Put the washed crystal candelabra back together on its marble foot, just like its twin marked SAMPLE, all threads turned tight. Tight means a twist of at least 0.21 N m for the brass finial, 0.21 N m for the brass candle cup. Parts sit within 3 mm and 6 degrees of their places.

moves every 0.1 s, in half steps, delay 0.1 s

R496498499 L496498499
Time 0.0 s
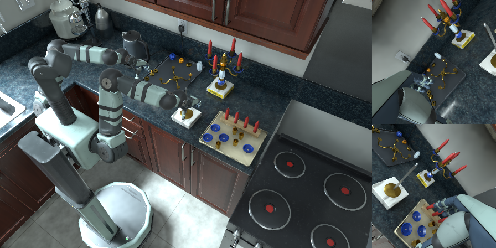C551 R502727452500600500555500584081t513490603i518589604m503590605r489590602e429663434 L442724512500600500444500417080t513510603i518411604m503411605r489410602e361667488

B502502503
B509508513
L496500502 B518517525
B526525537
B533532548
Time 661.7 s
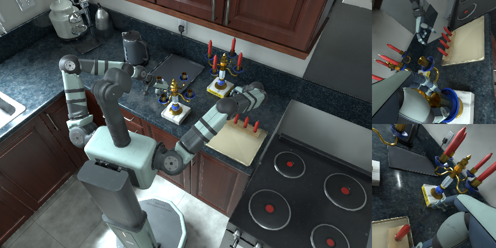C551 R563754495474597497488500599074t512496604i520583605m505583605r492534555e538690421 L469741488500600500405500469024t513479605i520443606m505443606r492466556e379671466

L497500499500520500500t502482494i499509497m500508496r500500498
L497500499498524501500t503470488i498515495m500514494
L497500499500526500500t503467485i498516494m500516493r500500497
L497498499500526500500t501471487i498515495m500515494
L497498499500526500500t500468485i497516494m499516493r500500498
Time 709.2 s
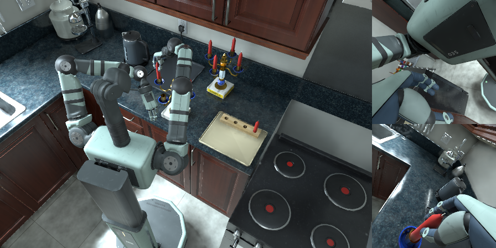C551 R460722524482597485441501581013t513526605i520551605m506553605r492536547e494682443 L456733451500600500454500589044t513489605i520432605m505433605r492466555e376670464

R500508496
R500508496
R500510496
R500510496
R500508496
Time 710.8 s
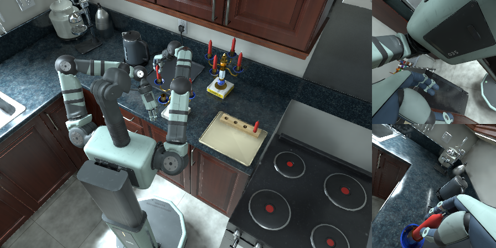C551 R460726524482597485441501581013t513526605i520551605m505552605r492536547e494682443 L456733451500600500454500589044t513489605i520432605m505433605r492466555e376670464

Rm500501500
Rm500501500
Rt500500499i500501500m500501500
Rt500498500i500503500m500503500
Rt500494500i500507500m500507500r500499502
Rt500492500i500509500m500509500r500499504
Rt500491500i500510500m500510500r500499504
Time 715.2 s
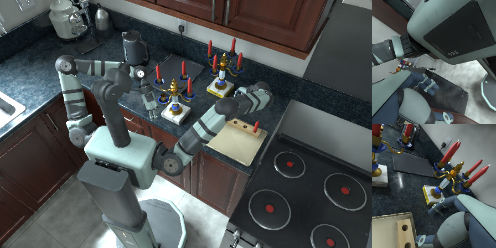C551 R567745482475597497489500599040t513513605i520565605m505565605r492534555e538684413 L456733451500600500454500589044t513489605i520432605m505433605r492466555e376670464

R585550459500514500500
R584550462500512500500
R580548464500512500500
R572544465500512500500
R553530473500510500500
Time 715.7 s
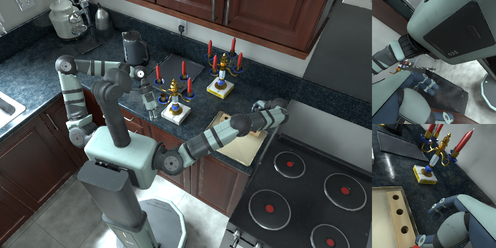C551 R590759472474596500501501600040t513513605i520565605m505565605r492534555e551702407 L456733451500600500454500589044t513489605i520432605m505433605r492466555e376670464

R533518481
R513506491501504497500
R500500496
hold
R495498498
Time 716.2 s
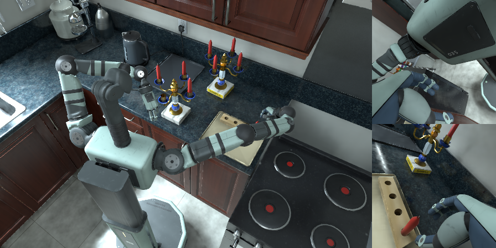C551 R599764468474597501506500600040t513513605i520565605m505565605r492534555e555711404 L456733451500600500454500589044t513489605i520432605m505433605r492466555e376670464

hold
R494506501
R490516507
R486528512
R482538518
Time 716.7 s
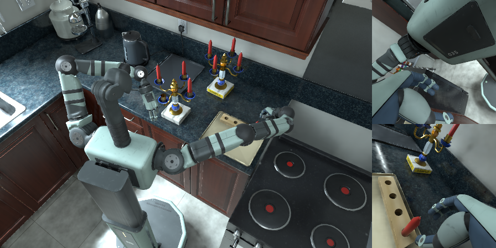C551 R599766469474597501506500600040t513513605i520565605m505565605r492534555e555711405 L456733451500600500454500589044t513489605i520432605m505433605r492466555e376670464

R482542514
R484540508
R486536503
R487530500
R488522499
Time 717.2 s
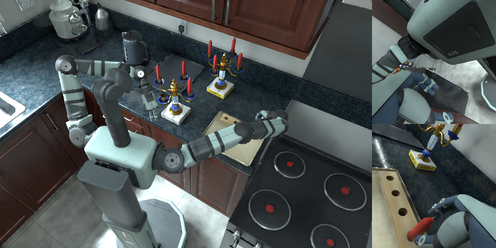C551 R595776473474597501506500600040t513513605i520565605m505565605r492534555e555713409 L456733451500600500454500589044t513489605i520432605m505433605r492466555e376670464

R490514498
hold
hold
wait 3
R494496501
hold
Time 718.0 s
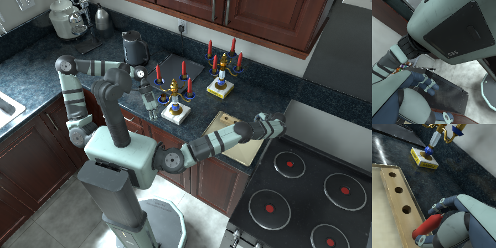C551 R594780473474597501506500600040t513513605i520565605m505565605r492534555e554713410 L456733451500600500454500589044t513489605i520432605m505433605r492466555e376670464

R493496499
hold
hold
Rt500501500i500499500
R498498496t500504500i500496500m500496500
R500498496t500506500i500495500m500495500
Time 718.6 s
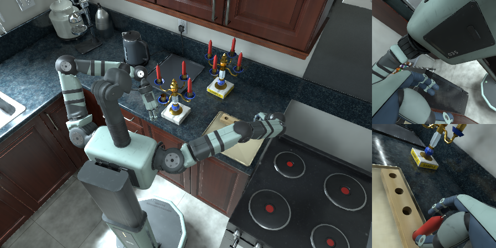C551 R594780473474597501506500600040t513513605i520565605m505565605r492534555e554713410 L456733451500600500454500589044t513489605i520432605m505433605r492466555e376670464

Ri500495500m500495500
Rt500505500i500495500m500495500
Rt499505500i500495500m500495500
Rt499505500i500495500m500495500
Rt500505500i500494500m500495500
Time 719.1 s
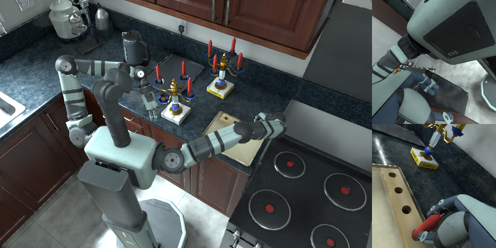C551 R594780473474597501506500600024t513521605i520557605m505558605r492534555e554713410 L456733451500600500454500589044t513489605i520432605m505433605r492466555e376670464

Rt500505500i500494500m500495500
Rt500505500i500494500m500495500
Rt500502500i500497500m500499500
Rt501508498i499497499m500498499
R497498499t501513496i499495498m500496498r500500498
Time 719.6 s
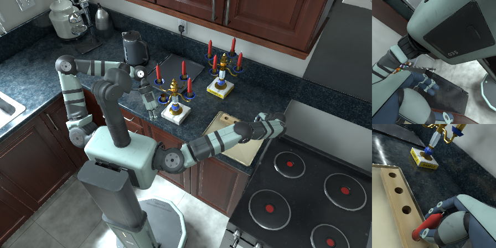C551 R594780473474597501506500600015t512524605i520551606m505552606r492534555e554713410 L456733451500600500454500589044t513489605i520432605m505433605r492466555e376670464

Rt502516494i499493497m500493497
R496496497t501515495r500500497
R496490497t501516495i498491497m499491497
R495480498r500500498
R495466498r500500498
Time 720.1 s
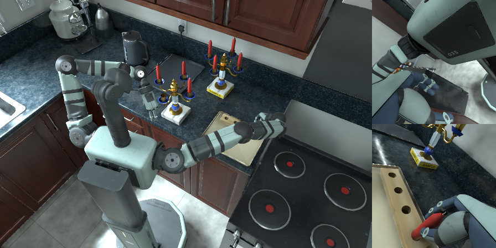C551 R595780473474597501506500600013t513526604i520551605m506553605r492534552e554713409 L456733451500600500454500589044t513489605i520432605m505433605r492466555e376670464

R490454498500498500500
R466446499500494500500m500493497r500500498
R439444500500488500500
R419442499500484500500r500501498
R407442498500482500500
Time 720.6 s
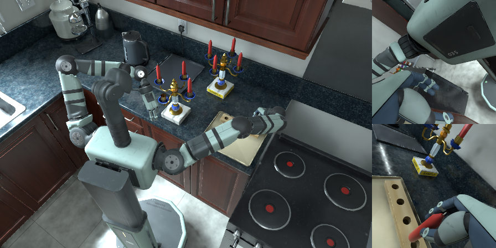C551 R589768473474597500502500600013t513526605i520551605m505552606r492534550e551702410 L456733451500600500454500589044t513489605i520432605m505433605r492466555e376670464

R404442497500482500500
R404442497500482500500r500501499
R404442497498482501500
R404442497498482501500
R405444499500482500500
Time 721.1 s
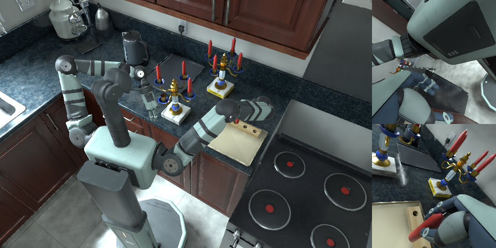C551 R564754472475597496486500599013t513526605i520551605m505552606r492535548e535681412 L456733451500600500454500589044t513489605i520432605m505433605r492466555e376670464

R403442500501480502500e439454504
R403442500501480502500
R405442499498482501500
R404444497498482501500
R404442497500480500500
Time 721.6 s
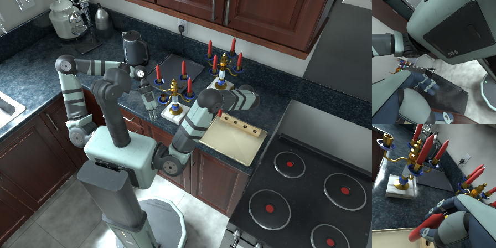C551 R540739472475597492469500595013t513526605i520551605m505552606r492535548e519668412 L456733451500600500454500589044t513489605i520432605m505433605r492466555e376670464

R402442498500480500500
R404444497500482500500
R405444499501482502500
R406446501501482502500
R407452507500482500500
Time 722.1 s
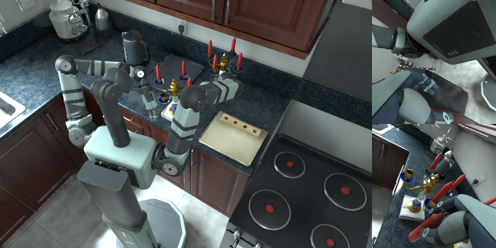C551 R515724472477597488454500589013t513526605i520551605m505552606r492535548e504660407 L456733451500600500454500589044t513489605i520432605m505433605r492466555e376670464

R404460513500482500500
R406472523500482500500
R405482533500480500500
R405492542501480502500e491510531
R407500547501482502500e495514539
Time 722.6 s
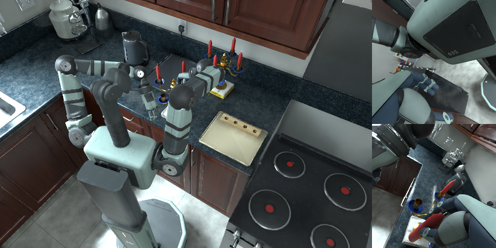C551 R487715478481597483438501578013t513526605i520551605m505552606r492535548e495659409 L456733451500600500454500589044t513489605i520432605m505433605r492466555e376670464

R415502545501484502500
R423504542500486500500t501516495i499492498m500492496r500501499
R442504532500490500500
R464502518501494502500
R485500506
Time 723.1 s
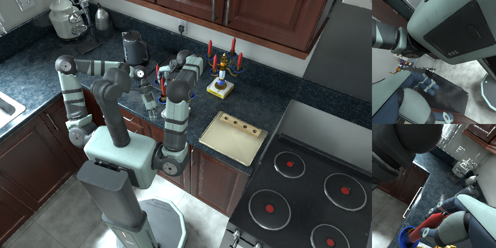C551 R469716488483596480429501570013t513526605i520551606m505552605r492536547e492663417 L456733451500600500454500589044t513489605i520432605m505433605r492466555e376670464

hold
hold
hold
hold
hold
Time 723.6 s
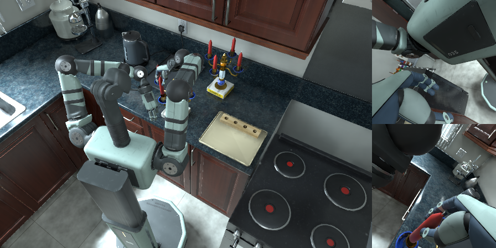C551 R467716489482596481428500569013t513526605i520551606m505552605r492536547e492663419 L456733451500600500454500589044t513489605i520432605m505433605r492466555e376670464

R501500497
R503500496
R503500496
hold
hold
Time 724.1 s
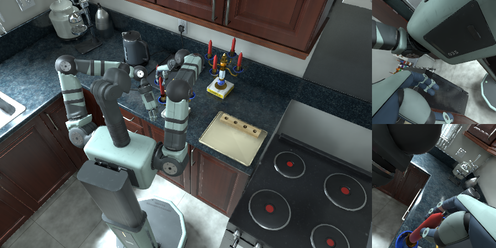C551 R468717489482596481428500569013t513526605i520551606m505552605r492536547e492663419 L456733451500600500454500589044t513489605i520432605m505433605r492466555e376670464

hold
R499502498
R501504497503500501500
R501508497
R501508497503500501500
R501510497503500501500
R501510497503500501500
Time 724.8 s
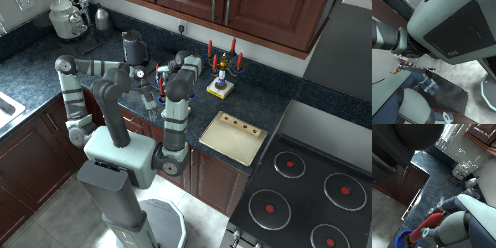C551 R468718490481597482428499569013t513526605i520551606m505552605r492536547e492663419 L456733451500600500454500589044t513489605i520432605m505433605r492466555e376670464

R501508497503500501500
R498508496
R498508496
R499508498
R501510497
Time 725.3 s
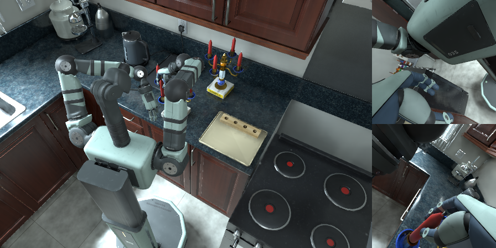C551 R468721490481597483428497569013t513526605i520551606m505552605r492536547e491663419 L456733451500600500454500589044t513489605i520432605m505433605r492466555e376670464

R501510497
R499508498
R498508496
R498508496
R501508497
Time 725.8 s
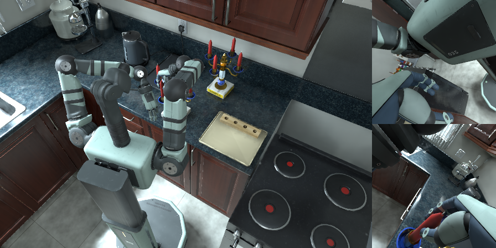C551 R468724490481597483428498569013t513526605i520551606m505552605r492536547e490663419 L456733451500600500454500589044t513489605i520432605m505433605r492466555e376670464

R501510497
R498510496
R498508496
R499508498
R501508497
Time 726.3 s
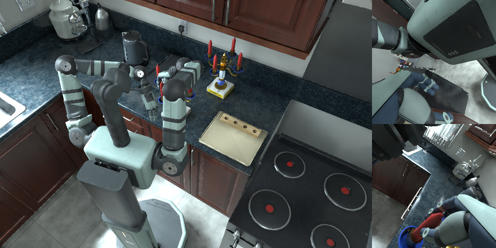C551 R468726490481597483428497569013t513526605i520551606m505552605r492536547e489664420 L456733451500600500454500589044t513489605i520432605m505433605r492466555e376670464

R501498497
hold
hold
hold
hold
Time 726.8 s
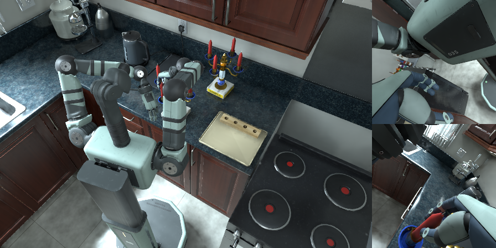C551 R468726490481597483428498569013t513526605i520550606m505552605r492536547e489664420 L456733451500600500454500589044t513489605i520432605m505433605r492466555e376670464

hold
Rt501511497i499494498m500495498
Rt500503499i500498499m500498499
Rt500499500i500501500m500501500
hold
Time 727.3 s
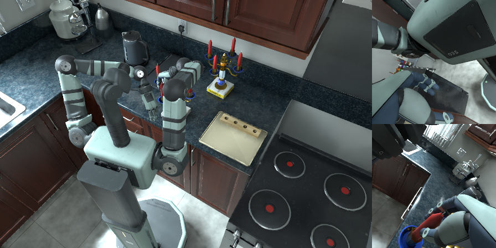C551 R468726490481597483428498569014t513525605i520551606m506552605r492536547e489664420 L456733451500600500454500589044t513489605i520432605m505433605r492466555e376670464

Ri500501500m500501500
Rt500499500i500501500m500501500
Rt500497500i500504500m500503500
Rt500493500i499509500m500507500r500499503
Rt500492500i499510500m500509500r500499504
Rm500507500r500499504
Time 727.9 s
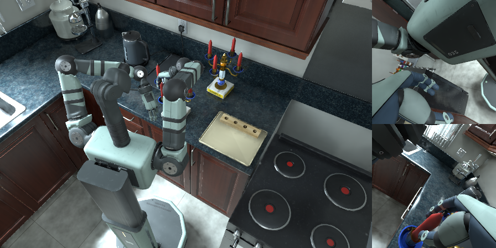C551 R468726490481597483428498569026t512519605i520558606m506558605r492536548e489664420 L456733451500600500454500589044t513489605i520432605m505433605r492466555e376670464

Rr500499505
Rr500499504
Rr500499503
Rr500499502
hold
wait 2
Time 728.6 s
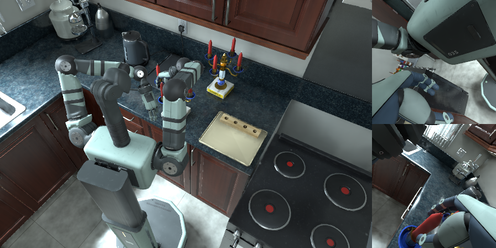C551 R468726490481597483428498569036t512515605i519563606m506564605r492533555e489664420 L456733451500600500454500589044t513489605i520432605m505433605r492466555e376670464

hold
R499498498
R502488499
R504476500
R506460504
R512446505
R516440505
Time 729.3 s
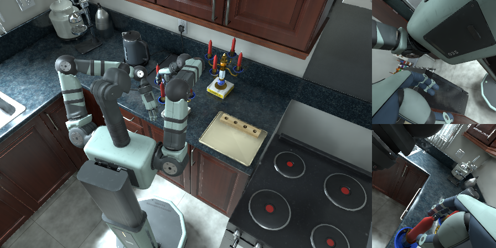C551 R469720491481597483428498569036t512515605i519563606m506564605r492533555e491664419 L456733451500600500454500589044t513489605i520432605m505433605r492466555e376670464

R527442500
R552450487
R576458472
R588462466e577510474
R592464464
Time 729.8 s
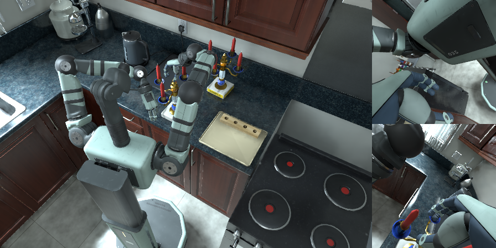C551 R482707488481597483428498569036t512515605i519563606m506564605r492533555e503664417 L456733451500600500454500589044t513489605i520432605m505433605r492466555e376670464

R593468466
R593476466e580530477
R591484467
R592490464
R594498463
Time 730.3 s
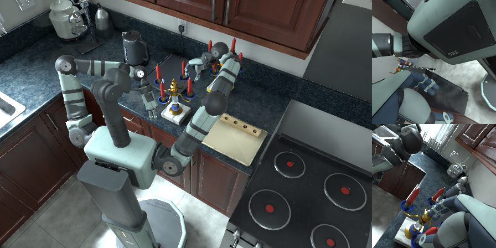C551 R507700480481597484428497569036t512515605i519563606m506564605r492533555e524670409 L456733451500600500454500589044t513489605i520432605m505433605r492466555e376670464

R592504464
R584506466
R570506471
R550502479
R527500486
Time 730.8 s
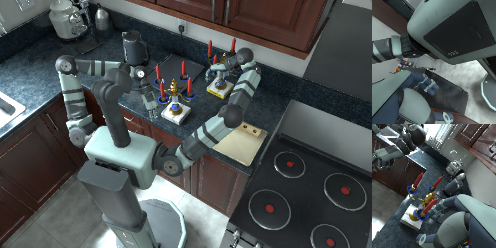C551 R530701472480597484428497569036t512515605i519563606m506564605r492533555e539681404 L456733451500600500454500589044t513489605i520432605m505433605r492466555e376670464

R508500494
R499500498500500500500
hold
R496498497
hold
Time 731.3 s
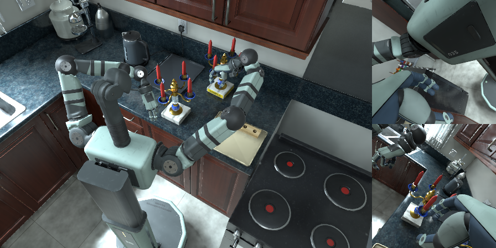C551 R533701471480597484428497569036t512515605i519563606m506564605r492533555e541683403 L456733451500600500454500589044t513489605i520432605m505433605r492466555e376670464

hold
R493498499
hold
R493498499
hold
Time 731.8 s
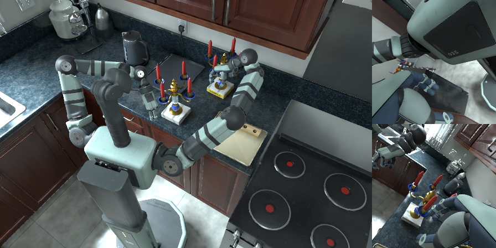C551 R533701471480597484428497569036t512515605i519563606m506564605r492533555e541683403 L456733451500600500454500589044t513489605i520432605m505433605r492466555e376670464

R496498497
hold
R496498497
hold
hold
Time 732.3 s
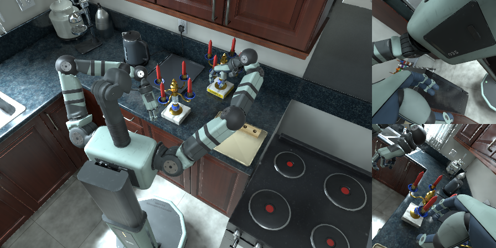C551 R532701471480597484428497569036t512515605i519563606m506564605r492533555e541683403 L456733451500600500454500589044t513489605i520432605m505433605r492466555e376670464

hold
hold
hold
hold
hold
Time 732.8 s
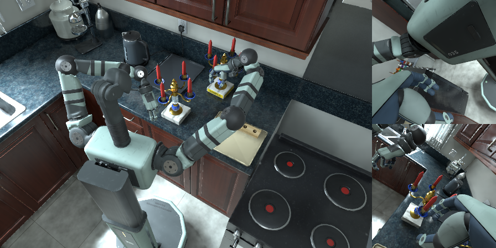C551 R532701471480597484428497569036t512515605i519563606m506564605r492533555e541683403 L456733451500600500454500589044t513489605i520432605m505433605r492466555e376670464

done
